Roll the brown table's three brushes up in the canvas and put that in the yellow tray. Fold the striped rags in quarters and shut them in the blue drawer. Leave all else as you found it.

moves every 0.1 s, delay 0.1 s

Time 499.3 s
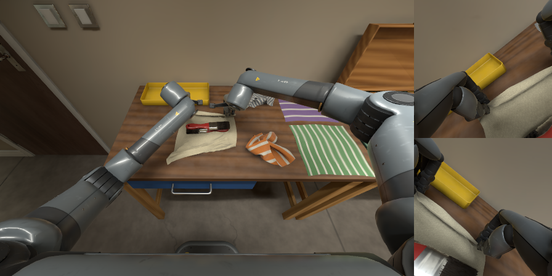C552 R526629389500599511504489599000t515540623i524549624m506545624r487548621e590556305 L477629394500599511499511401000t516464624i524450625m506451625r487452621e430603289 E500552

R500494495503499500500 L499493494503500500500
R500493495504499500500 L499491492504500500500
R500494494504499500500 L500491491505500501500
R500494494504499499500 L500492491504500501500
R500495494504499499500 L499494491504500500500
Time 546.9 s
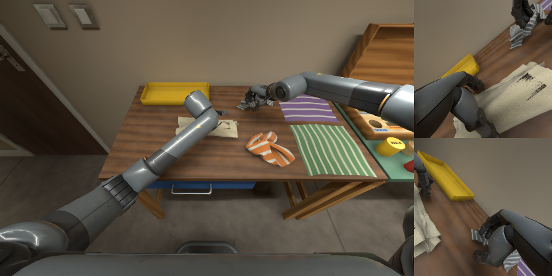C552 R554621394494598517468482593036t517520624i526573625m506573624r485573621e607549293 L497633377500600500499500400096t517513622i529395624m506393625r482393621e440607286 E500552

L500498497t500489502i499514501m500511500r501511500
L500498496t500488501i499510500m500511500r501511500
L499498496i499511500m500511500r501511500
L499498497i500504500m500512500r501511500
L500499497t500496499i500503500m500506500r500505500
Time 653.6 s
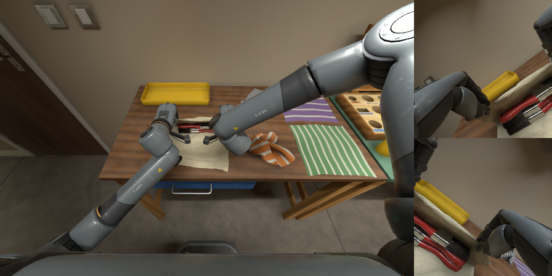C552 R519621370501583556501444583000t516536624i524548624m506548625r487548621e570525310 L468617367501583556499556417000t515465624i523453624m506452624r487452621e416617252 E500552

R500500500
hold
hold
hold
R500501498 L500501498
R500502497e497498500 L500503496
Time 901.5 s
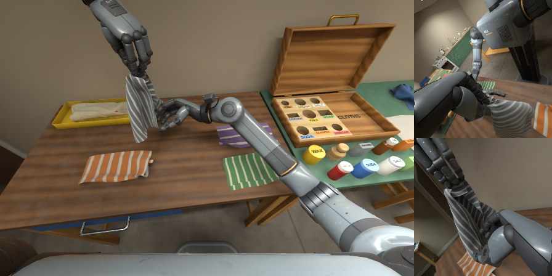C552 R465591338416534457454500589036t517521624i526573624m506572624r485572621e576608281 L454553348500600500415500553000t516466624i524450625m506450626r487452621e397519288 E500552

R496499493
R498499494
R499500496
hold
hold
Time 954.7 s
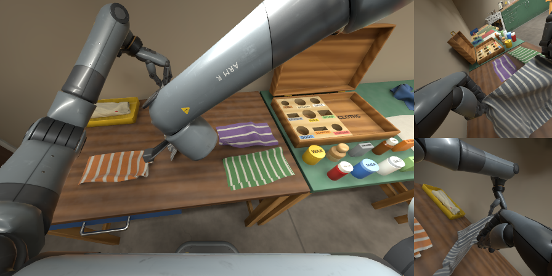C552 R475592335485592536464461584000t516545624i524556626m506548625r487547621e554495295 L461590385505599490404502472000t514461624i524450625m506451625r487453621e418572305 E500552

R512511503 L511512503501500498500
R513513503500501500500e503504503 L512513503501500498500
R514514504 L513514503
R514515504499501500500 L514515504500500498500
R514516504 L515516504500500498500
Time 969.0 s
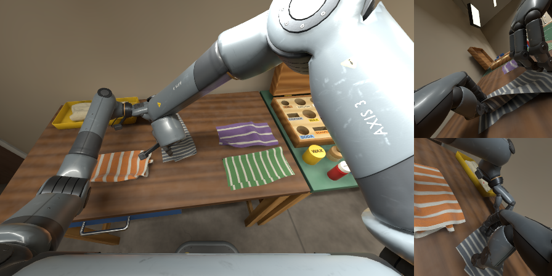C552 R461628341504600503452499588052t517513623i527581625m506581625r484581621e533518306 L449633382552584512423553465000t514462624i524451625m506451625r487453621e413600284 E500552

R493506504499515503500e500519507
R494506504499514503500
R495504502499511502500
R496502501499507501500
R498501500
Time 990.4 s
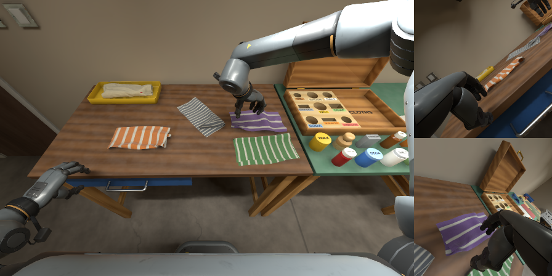C552 R545612373500600500590500544062t516508624i527586625m506586625r484586621e573518307 L397632302507583556489556418038t517480623i526426625m506426625r485426621e381517242 E500552

R516504512500514500500 L519523478513496498500
R517505512501513500500 L521523483513496499500
R518505512501513500500 L522523488513496499500
R517505512500513500500 L522522493512496499500
R518506512500514500500 L523520498512496499500
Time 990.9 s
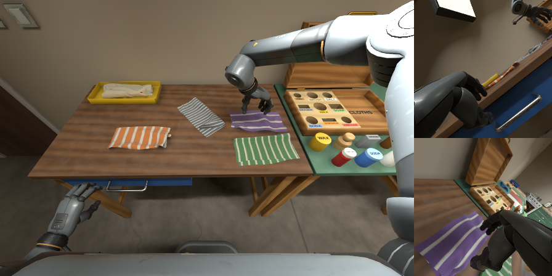C552 R553614379500600500598500521062t516508624i527586625m506586625r484586621e572525309 L407642295504568573495573432038t517480623i526426625m506426625r485426621e372545237 E500552

R517506512500514500500 L526520501512496499500
R516506511500512500500 L527519502511496499500
R513505509500509500500 L522514502509497500500
R509503506501507500500 L515509502506498500500
R504501503 L508505501
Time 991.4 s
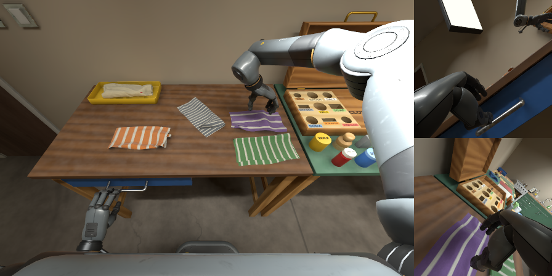C552 R561617385500600500600500501062t516508624i527586625m506586625r484586621e570533312 L419650297499553584500584447038t517480623i526426625m506426625r485426621e374569231 E500552

R501500501
hold
hold
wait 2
R501499500
hold
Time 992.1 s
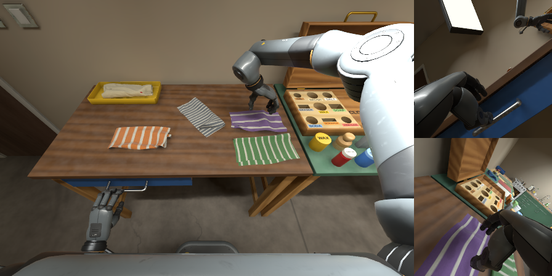C552 R561617385500600500600500500062t516508624i527586625m506586625r484586621e570533312 L419651297500553585500585447038t517480623i526426625m506426625r485426621e375570231 E500552

hold
hold
L499503502
L498507505
L497510507
L497512509
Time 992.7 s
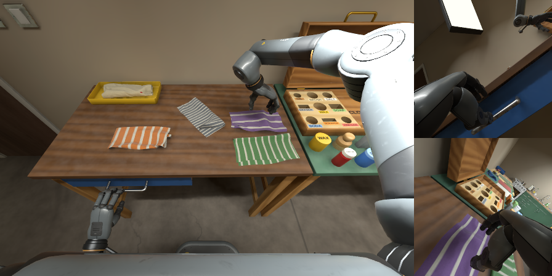C552 R561617385500600500600500500062t516508624i527586625m506586625r484586621e570533312 L419653299500553585500585447038t517480623i526426625m506426625r485426621e375572232 E500552

L498512510
L498511509
L499510509
L499508509
L500507509
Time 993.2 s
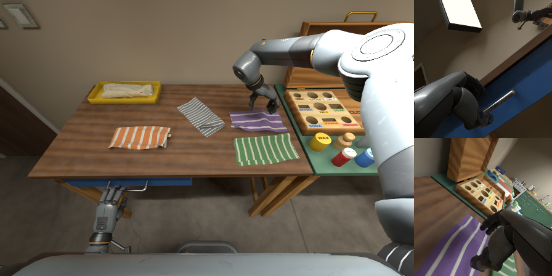C552 R561617385500600500600500500062t516508624i527586625m506586625r484586621e570533312 L418659304500553585500585447038t517480623i526426625m506426625r485426621e377578233 E500552

L500506508
L500506508
L500505508
L500504508
L500504507
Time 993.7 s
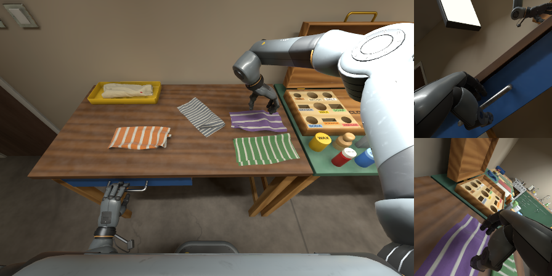C552 R561617385500600500600500500062t516508624i527586625m506586625r484586621e570533312 L418662309500553585500585447038t517480623i526426625m506426625r485426621e378581235 E500552

L500502505
L500501504
hold
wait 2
Lt500495500i499507500m500505500r500505500
hold
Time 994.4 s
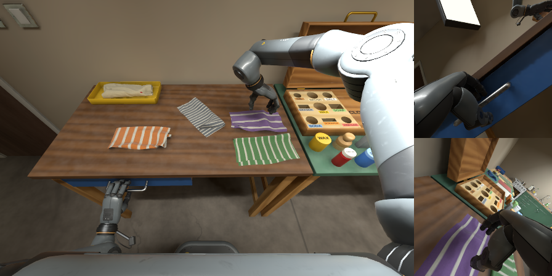C552 R561617385500600500600500500062t516508624i527586625m506586625r484586621e570533312 L418663310500553585500585447037t517480623i526426625m506426625r485426621e379582235 E500552

Lt500495500i499507500m500505500r500505500
Lt500496500i499507499m500505500r500505500
Lt500496500i499507499m500505500r500505500
Lt500496500i499506500m500505500r500505500
Lt500496500i500505500m500506500r500505500
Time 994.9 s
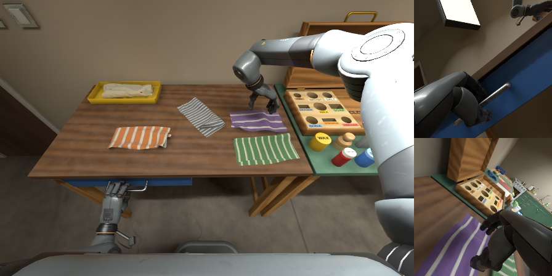C552 R561617385500600500600500500062t516508624i527586625m506586625r484586621e570533312 L418663310500553585500585447020t517473624i525439624m506435625r486435621e379582235 E500552

Lt500496500i500505500m500506500r500505500
Lt500496500i499506500m500506500r500505500
Lt500495500i500505500m500506500r500506500
Lt500495500i500505500m500506500r500506500
Lt500495500m500506500r501506500
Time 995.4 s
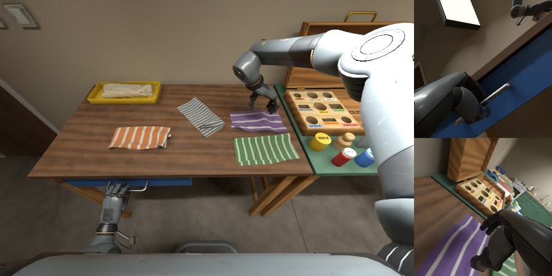C552 R561617385500600500600500500062t516508624i527586625m506586625r484586621e570533312 L418663310500553585500585447005t517466624i524446625m506444625r487443621e379582235 E500552

Lt500499500m500501500r501506500
Lt501490496i499507497m500502498r501507500
Lt502479492i499513494m500504497r500504498
Lt503472488i499516492m500507496r500506497
Lt503474489m500505497r500506497
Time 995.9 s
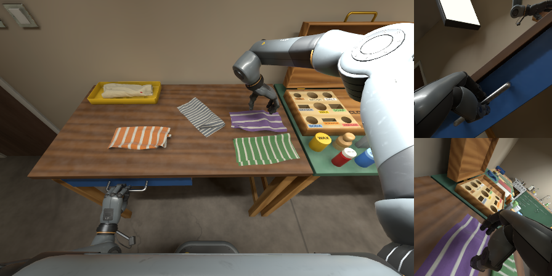C552 R561617385500600500600500500062t516508624i527586625m506586625r484586621e570533312 L418663310500553585500585447000t517463623i524450624m506450623r487449621e379582235 E500552

Li499515493m500504498r500504498
Lr500504498
Lm500503499
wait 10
L500498497
L500498496
L500498493
L500498491
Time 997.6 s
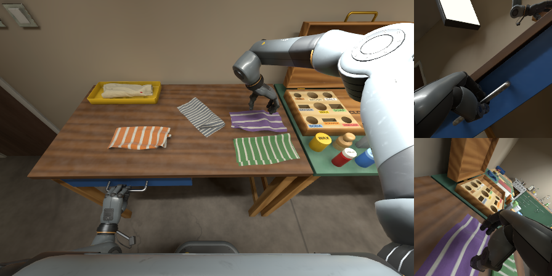C552 R561617385500600500600500500062t516508624i527586625m506586625r484586621e570533311 L418664310500553585500585447000t517461622i524449624m506451623r487450621e379582234 E500552

L500499488
L501499485
R501498498500500500500 L501498482
L501498481
L501498481t505477490r500506497
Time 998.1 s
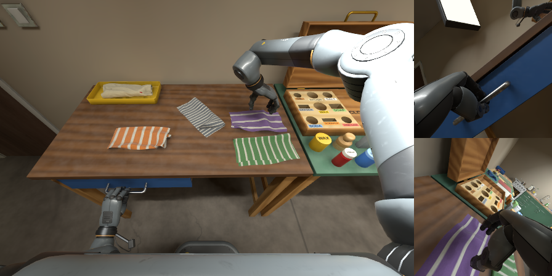C552 R561617385500600500600500500062t516508624i527586625m506586625r484586621e570533311 L418664307500553585500585447000t517461622i524449624m506451623r487449621e379582233 E500552

L501498481
L501499480e499498497
L501499478
L501498477
L501499476
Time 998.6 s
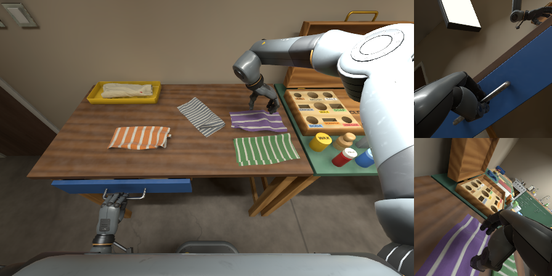C552 R561617385500600500600500500062t516508624i527586625m506586625r484586621e570533311 L418663300500553585500585447000t517461622i524449624m506451623r487449621e378581231 E500552

L501499475
L501499475
L500499478m500504497
L500499482
R500499498 L500499486
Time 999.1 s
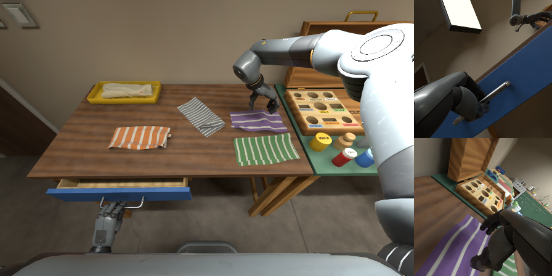C552 R561617385500600500600500500062t516508624i527586625m506586625r484586621e570533311 L418663293500553585500585447000t517460622i524449624m506451623r487449621e378580228 E500552

hold
Lt504477490i499517493m500505498
hold
L500499491
L500499488i498519492m500505497
L500499483
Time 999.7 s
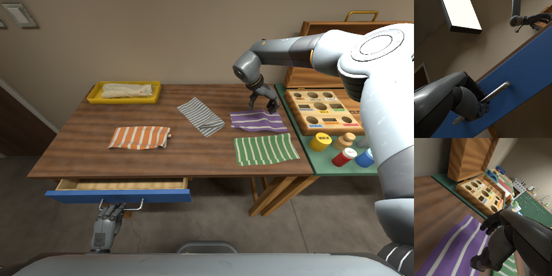C552 R561617385500600500600500500062t516508624i527586625m506586625r484586621e570533311 L418663291500553585500585447000t517461623i524448625m506451623r487449621e378580228 E500552

L501499478
L501499474
L500500473
L500500473
L501500473
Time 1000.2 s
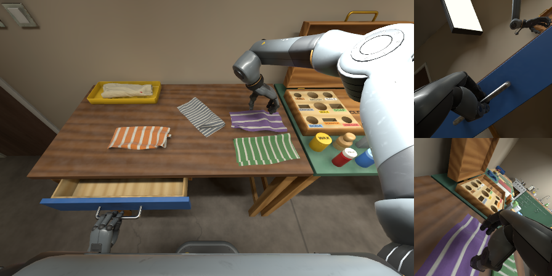C552 R561617385500600500600500500062t516508624i527586625m506586625r484586621e570533311 L418663283500553585500585447000t517461623i524447626m506451623r487449621e379580225 E500552

L500500473e501500494
L500500473e501500495
L500500473i498521490
L500500473
L500500473
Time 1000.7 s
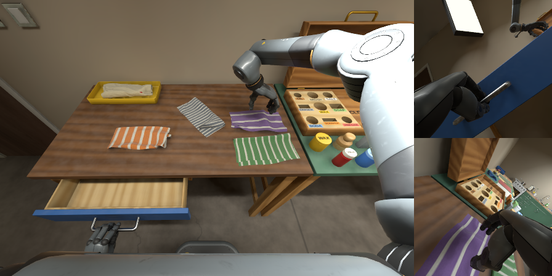C552 R561617385500600500600500500062t516508624i527586625m506586625r484586621e570533311 L418663273500553585500585447000t517461623i524448625m506451623r487449621e379579222 E500552

L500500473
L500500473
L500500476
L500500482
L500500487
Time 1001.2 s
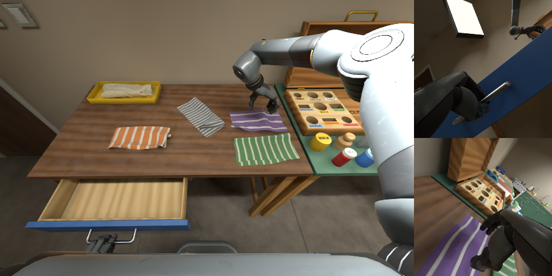C552 R561617385500600500600500500062t516508624i527586625m506586625r484586621e570533311 L418663265500553585500585447000t517461623i524448625m506451623r487449621e380580219 E500552

hold
hold
hold
L500500487
L500500482
L500500479
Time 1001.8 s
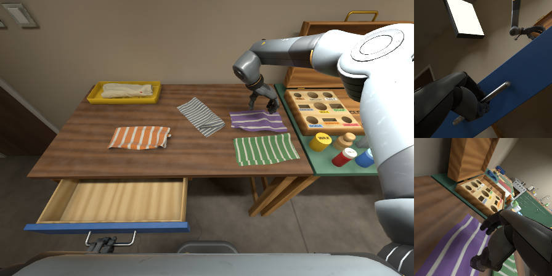C552 R561617385500600500600500500062t516508624i527586625m506586625r484586621e570533311 L418663262500553585500585447000t517461623i524448625m506451623r487449621e380580218 E500552

L500500479
L500500479
L500500481
L500500485
hold
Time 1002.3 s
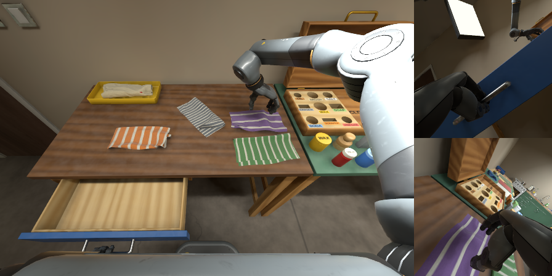C552 R561617385500600500600500500062t516508624i527586625m506586625r484586621e570533311 L418663257500553585500585447000t517461623i524448625m506451623r487449621e381580216 E500552

Lt504478490i498519491
hold
L500500491
L500500487
L500500482
L500500479e504501489
L500500479e504499486
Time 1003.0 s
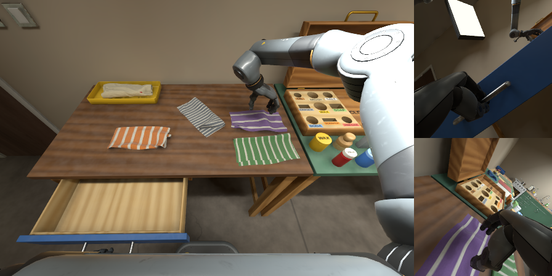C552 R561617385500600500600500500062t516508624i527586625m506586625r484586621e570533311 L418663254500553585500585447000t517460622i524448625m506451623r487449621e382580214 E500552

L500500480e504499487
L500500481e504499488
L500500485e503499491
hold
hold
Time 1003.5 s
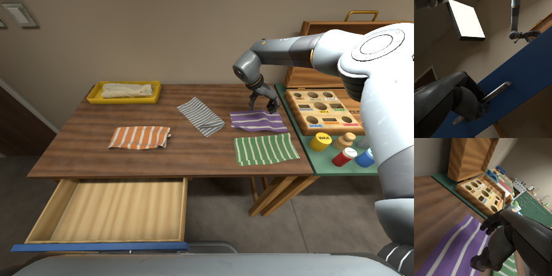C552 R561617385500600500600500500062t516508624i527586625m506586625r484586621e570533311 L418663249500553585500585447000t517460622i524448625m506451623r487449621e383579210 E500552

Lt503479491
Le500501503
Le499503508
Lt503481492i499518492e498504510
L500499495t501491497i499508497m500502499r500503499
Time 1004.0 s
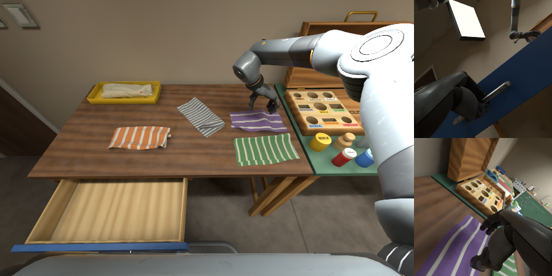C552 R561617385500600500600500500062t516508624i527586625m506586625r484586621e570533311 L418663249500553585500585447000t517460622i524448625m506451623r487449621e382581213 E500552

L500499498t500501500i500500499m500499500r500499500
L500499499i500499500
R501499499 L500499500t500501500i500498500m500498500r500498500
Lt500501500i500498500m500498500r500498500
R501500500 Lt500503500i500496500m500496500r500496500
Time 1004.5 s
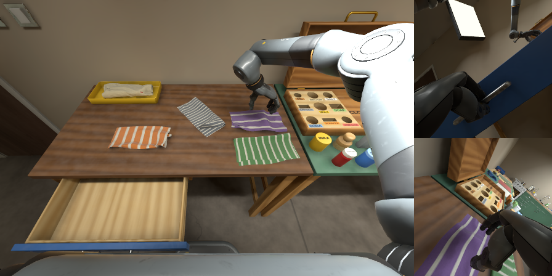C552 R561617385500600500600500500062t516508624i527586625m506586625r484586621e570533312 L418663250500553585500585447000t517463623i524446625m506449623r487447621e382580215 E500552

L500499496t500511500i501488500m500488501r499491499e502499494
L500498492t500517500i501485500m500484501r499487500e503498490
L501496488t500519500i501486499m500481501r499484500
L500492486t500518501i502482500m500481501r498483500
L499487487500501500500t500516500i502483500m500485500r498481500
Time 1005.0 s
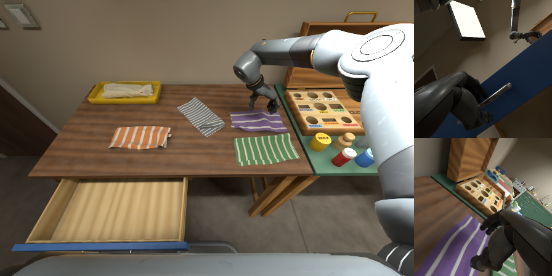C552 R562617385500600500600500500062t516508624i527586625m506586625r484586621e570533312 L418661245500553585500585447042t517485623i526427625m506426624r485428621e382579211 E500552

L498483491499503500500t500509500m500488500
L493476493497506500500t500503500
L486467495496509500500
L482464499496511500500
L481467504496511501500
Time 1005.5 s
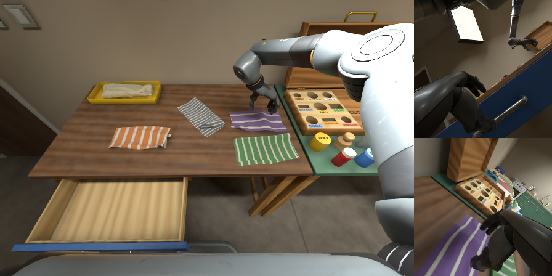C552 R562617385500600500600500500062t516508624i527586625m506586625r484586621e570533312 L413647242510558581493581442062t517493624i527415625m506414624r484414621e375561217 E500552

R499500500 L480470513496511501500
L479472522496511501500
L481476528496511501500
L486481531496511501500
L492486532496510501500
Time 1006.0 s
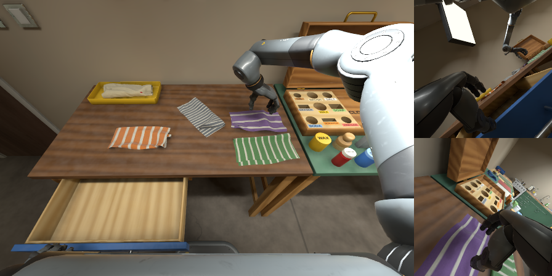C552 R561617385500600500600500500062t516508624i527586625m506586625r484586621e570533312 L404633254525566571478575438062t517493624i527415625m506414624r484414621e374538231 E500552

L496489533497509502500
L497491534497508502500
L497492536497508502500
L497493538497508502500
L497494540497508502500
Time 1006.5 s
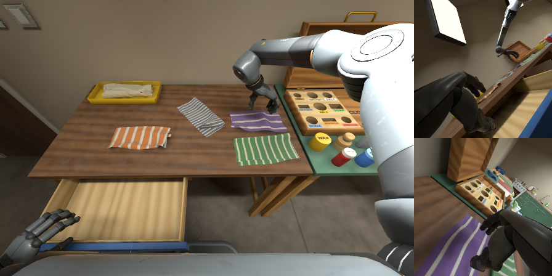C552 R561617385500600500600500500062t516508624i527586625m506586625r484586621e570533312 L403629273534571562465570438062t517493624i527415625m506414624r484414621e377526240 E500552

L498494541497508502500
L498493540497508502500
L498493539497508502500
L499493539497508502500
L501493538497508503500
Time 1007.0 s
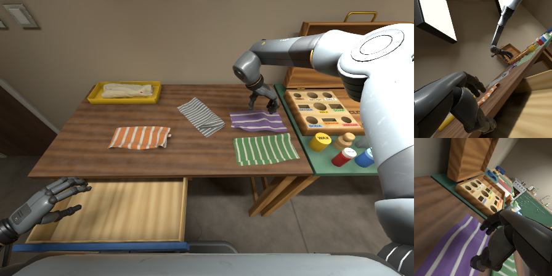C552 R561617385500600500600500500062t516508624i527586625m506586625r484586621e570533312 L402626295541576551453565440062t517493624i527415625m506414624r484414621e379520243 E500552

L503491537496509505500
L507490537495509507500
R501500500 L512489538495508507500
L516488538495508507500
L518489537495509507500
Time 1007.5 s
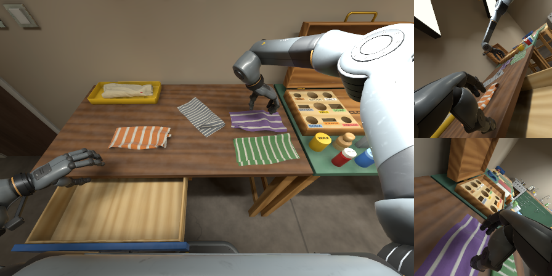C552 R561617385500600500600500500062t516508624i527586625m506586625r484586621e570533312 L407621315539585536436553444062t517493624i527415625m506414624r484414621e381518244 E500552

L520490536495509506500
R499500500 L519490535495509506500
L517491531495508506500
L513493526496507505500
L511494523497506504500
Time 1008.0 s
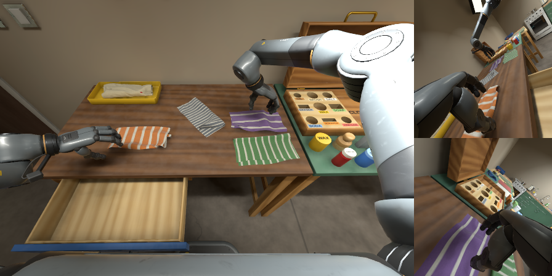C552 R561617385500600500600500500062t516508624i527586625m506586625r484586621e570533312 L417617332533592522422540452062t517493624i527415625m506414624r484414621e376529244 E500552

L509496524497507505500
L509499526496509507500
L510501526496511508500
R502501501 L511501526497512509500
L510500524497512509500
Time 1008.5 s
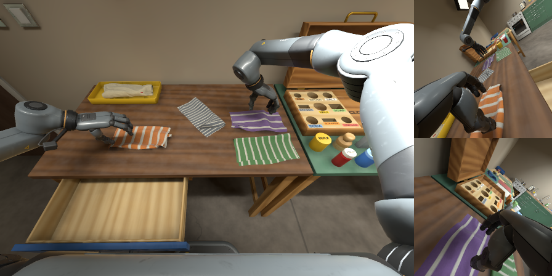C552 R561617385500600500600500500062t516508624i527586625m506586625r484586621e570533312 L422616345524597511410526465062t517493624i527415625m506414624r484414621e374552253 E500552

L509499522497512509500
R500499499 L507499521498512510500
L506500520498512510500
R499500500 L505501519497512509500
L505501517498511508500
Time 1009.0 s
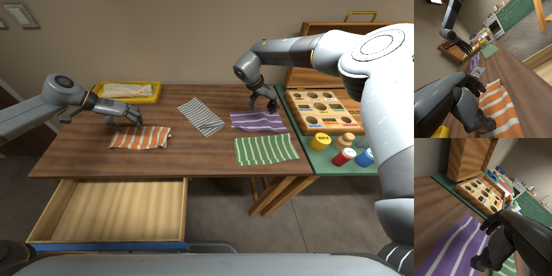C552 R561617385500600500600500500062t516508624i527586625m506586625r484586621e570533312 L424617357508600502401508486062t517493624i527415625m506414624r484414621e380559273 E500552

L503501513499509507500
L502500509499507505500
L501500504499503503500
hold
hold
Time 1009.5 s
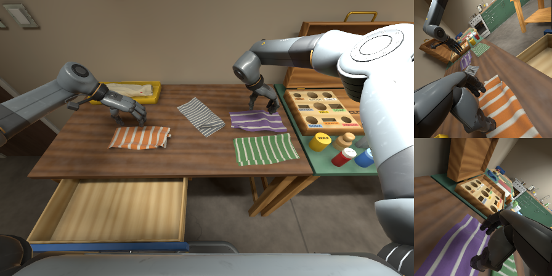C552 R561617385500600500600500500062t516508624i527586625m506586625r484586621e570533312 L425617361500600500400500496062t517493624i527415625m506414624r484414621e385560281 E500552

hold
R501505502t500495500i500504500m500504500r500504500 L500506499t500502500i500498500m500498500r500497500
R502512503t500493500i501506500m500506500r499506500 L500513499500501500500
R502518505 L500519499i500498500m500498500
R503520506 L500522499
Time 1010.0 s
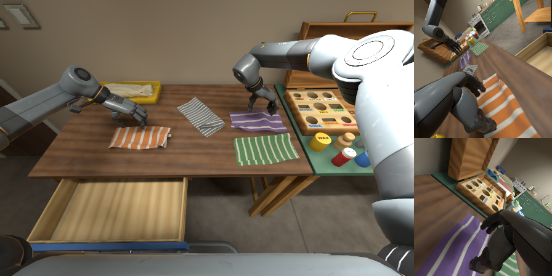C552 R562622387500600500600500500073t516502624i528591625m506591625r483592621e568537313 L425622361500600500400500497065t517494624i527413625m506413624r484412621e385562281 E500552

R503520505 L501522499500501500500
R502519504 L502519499
R502517503 L501517500
R501515501 L500515500
R500513500 L500513499
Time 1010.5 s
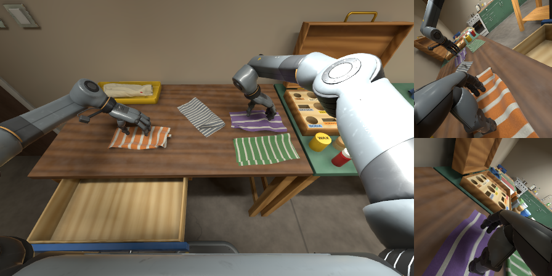C552 R563632388500600500600500500074t516501624i528591625m506592625r483592621e566545314 L425633361500600500400500498066t517494624i527412625m506412624r484412621e387566282 E500552

R500512500 L500512499
R500510500 L500511500
R500509500 L500510500
R500507499 L500507500
R499504500 L499503499
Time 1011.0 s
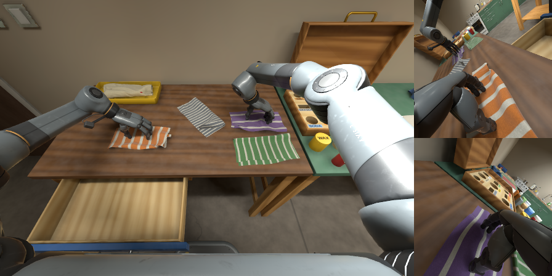C552 R563637388500600500600500500074t516501624i528591625m506592625r483592621e564549314 L425638361500600500400500498066t517495624i527412625m506412624r484412621e388569282 E500552

L499503499
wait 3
R500503500
Rt501500500 L500504500m500500501
R500503500
hold
hold
R501503500t500506500i499495500m500495500r500496500 L501504500t500495500i499505500m500505500r500505500
R503503501 L502504500
